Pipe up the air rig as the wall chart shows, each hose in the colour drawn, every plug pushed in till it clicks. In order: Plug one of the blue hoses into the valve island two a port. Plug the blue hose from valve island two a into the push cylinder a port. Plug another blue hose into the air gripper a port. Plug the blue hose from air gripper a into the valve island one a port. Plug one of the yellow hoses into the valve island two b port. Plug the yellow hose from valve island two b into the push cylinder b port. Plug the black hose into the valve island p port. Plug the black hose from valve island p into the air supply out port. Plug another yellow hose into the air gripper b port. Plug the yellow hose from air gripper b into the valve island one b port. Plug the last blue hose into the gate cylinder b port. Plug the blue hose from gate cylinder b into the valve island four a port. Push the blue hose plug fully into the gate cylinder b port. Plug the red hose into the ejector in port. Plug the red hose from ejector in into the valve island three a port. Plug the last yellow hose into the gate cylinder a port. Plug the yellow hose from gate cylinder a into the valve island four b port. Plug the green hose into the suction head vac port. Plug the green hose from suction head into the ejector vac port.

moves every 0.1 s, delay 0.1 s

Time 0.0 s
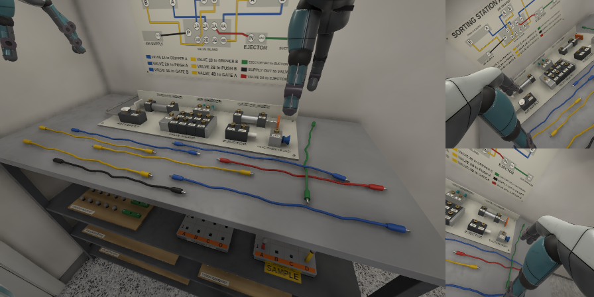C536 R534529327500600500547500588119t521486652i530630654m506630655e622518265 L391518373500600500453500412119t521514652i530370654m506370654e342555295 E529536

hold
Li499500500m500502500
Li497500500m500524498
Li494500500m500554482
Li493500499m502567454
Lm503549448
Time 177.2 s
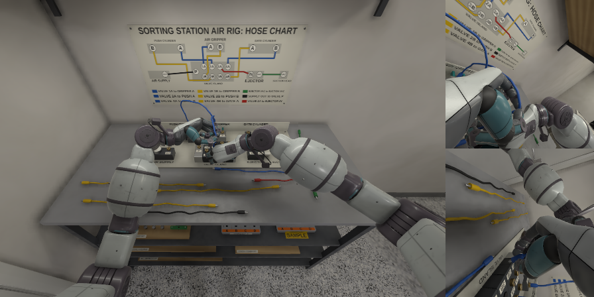C545 R493646379465574558410490459000t520549652i535573655m508563652e621618291 L497614372592521467467500406000t524455633i528435635m509444579e420655264 E500545

hold
Rt505515495i497487496
Ri497486495
Rt505516494
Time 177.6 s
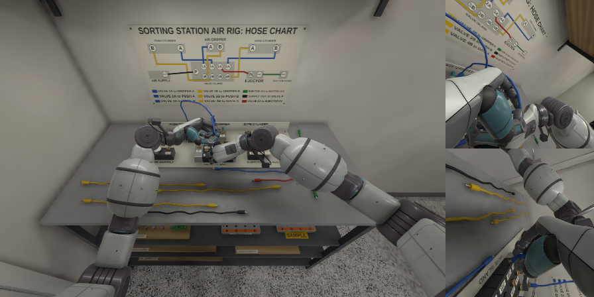C545 R493646379465574558410490459000t520549653i535574655m508563652e621618291 L497614372592521467467500406000t524455633i528435635m509444579e420655264 E500545

Ri497485495m500497499
Rt505517494
hold
Ri496484494
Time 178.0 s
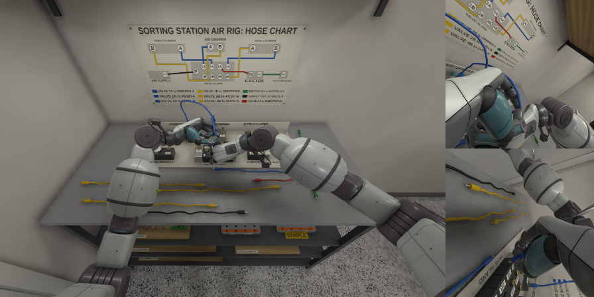C545 R493646379465574558410490459000t520549652i535573655m508563652e621618291 L497614372592521467467500406000t524455633i528435635m509444579e420655264 E500545

Rt506518493
Rt506519493 Lt502486494i503512493m500500503
Ri496483494m500497499 Lt499505503i498490503m500502508
L499500500t498519505i495472506m500500510
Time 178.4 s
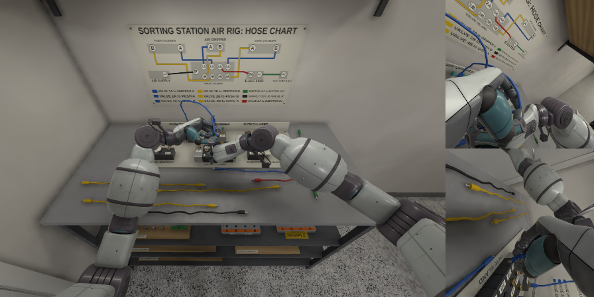C545 R493646379465574558410490459000t520549652i534573655m508563652e621618291 L497614372592521467467500406000t524456633i528435635m509444579e420655264 E500545

Rt507520492i496482493 Lt497525506i496472506m500501509
Lt497521504i496472503m500500507
Lt500510502i498482500
Li499490499
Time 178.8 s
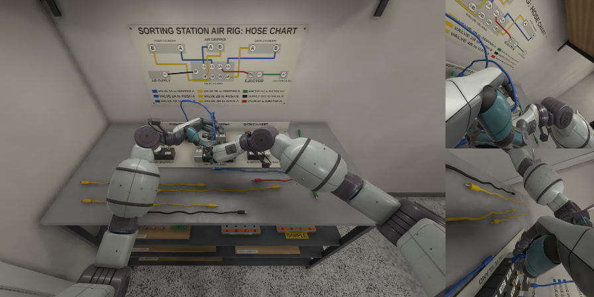C545 R493646379465574558410490459000t520549652i534574655m508563653e621618291 L496614372592521467467500406032t522478639i523406642m509446591e420655264 E500545

Lt501500500i500502500
Li501507500
hold
L499499501i500504500
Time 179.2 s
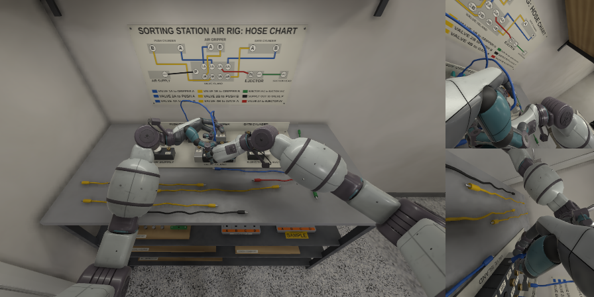C545 R493646379465574558410490459000t520549652i534574655m508563653e621618291 L496614372592521467467500406037t523480640i523400641m509446593e420655264 E500545

L498499501
L491499501i500501500
L483499500
L472497500t501500500e488498499
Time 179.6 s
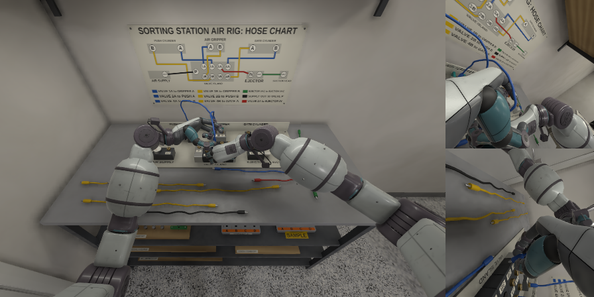C545 R493646379465574558410490459000t520549652i534574655m508563653e621618291 L495614372592521467467500406035t522480640i523404641m509446593e419655264 E500545

L463496500e484497499
R498498502498505500500t508520492i496481492m500498499 L454498498e478495496
R496496504497510501500 L448500495501500501500e472494492
R494494505496514502500 L446506488502499507500e466492485
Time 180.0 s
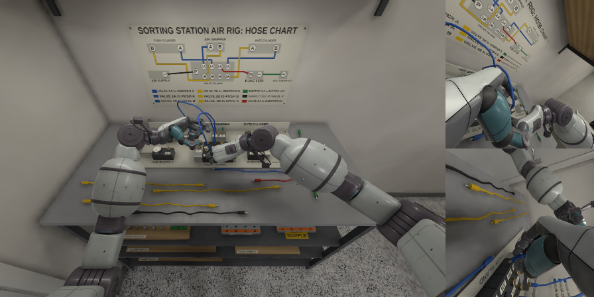C545 R493646379467574558409489461000t520549652i534574655m508563653e621618290 L481613371592521468467500406035t523480640i523404641m509446593e412654262 E500545

R493495505495516503500 L447513483503498512500
R493491507495518504500t504521492i498485495m499494497 L449514479504497515500i500501500
R494494507494518503500 L450517478503497515500
R495496508494519503500 L450518478503497515500i501507499
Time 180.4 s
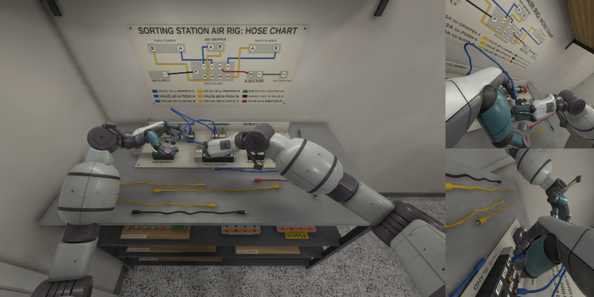C545 R490643382476577559403484483000t520550652i533574655m509564653e617621291 L459618365589535471470498405038t523480640i522398643m509446593e398650254 E500545

R497495510494519503500 L447516479504496515500i502513497
R500496512494520504500 L447515479505495516500i502522496e468489466
R504494514494521505500 L447513480505493517500i501532494e471489465
R508495516493522506500 L450512482506491518500i499543492
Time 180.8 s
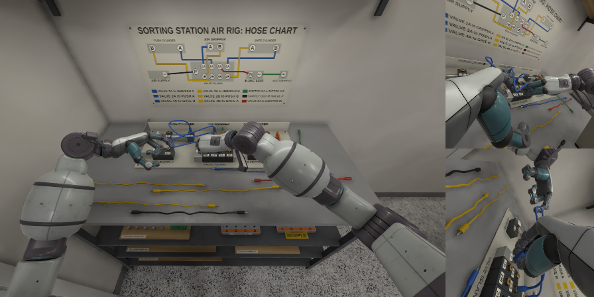C545 R485640382489582557402481507000t516556650i534576656m511576656e608627291 L443627356580554474471496404050t524480640i526374644m509446593e384646242 E500545

R507493517492522508500 L455510483506490518500
R494494507493520507500 L473513484505492519500i499500501
R494495508494519505500 L476514487505493520500i498490504
R494495509494519504500 L476514488505494520500i498489504
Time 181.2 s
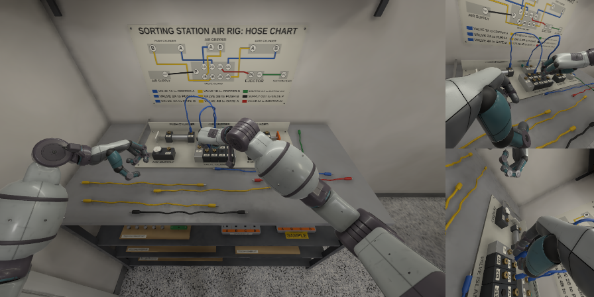C545 R486638388499586550410478537000t516555650i534574656m508568655e598634291 L425633350565575485481496402029t523480640i525415637m509446593e374641231 E500545

R495496509494519504500 L476515487504495519500
R495496509494519503500 L475514487504495519500t499500500
R495497509494519503500 L475514487505495520500
R494498516495516502500 L476514487504496520500e493493476
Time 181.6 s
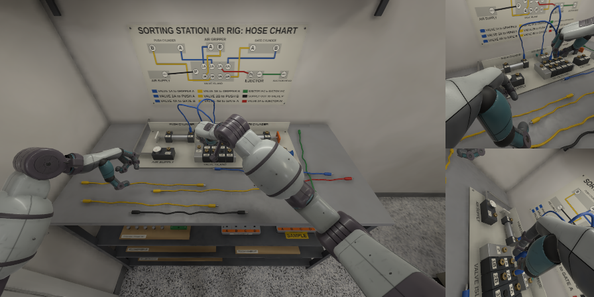C545 R485636391506591541424477561000t516555650i534574656m508568655e585638291 L414639345542590494490499401035t523480640i523404641m509446593e368636219 E500545

R494502524497512501500 L477515487504496519500
R495507531499507500500 L478514489504496518500t501500500
R497514533 L480514489503496517500
R500514529 L483510491503497514500
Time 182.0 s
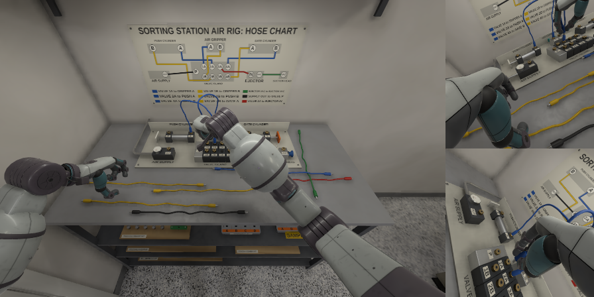C545 R483637400510593535437479575000t516555650i534574656m508568655e574638296 L403646341517599502496503400035t523480640i523404641m509446593e366633210 E500545

R500511522 L487508493503497511500
R500507512 L492505496502498507500
hold
hold
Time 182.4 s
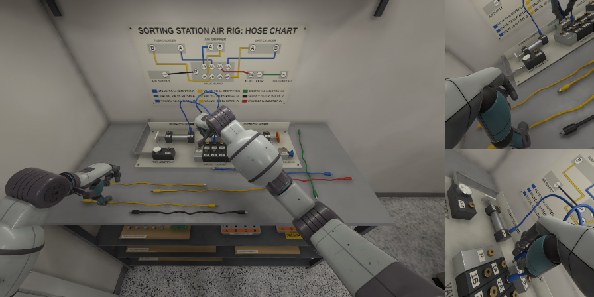C545 R482642409511593535437479575000t516555650i534574656m508568655e572636299 L396649338501600506500506400035t524480640i523404641m509446593e366633204 E500545

hold
hold
hold
R500502498500500501500
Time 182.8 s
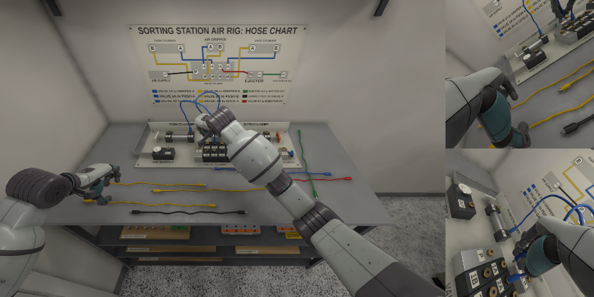C545 R482642409511593535437479575000t516555650i534574656m508568655e572636298 L396649338500600506499506400035t524480640i523404641m509446593e366633204 E500545

R500504497500500502500
R501505496501500503500
R501505496501500503500
R501505496501500503500
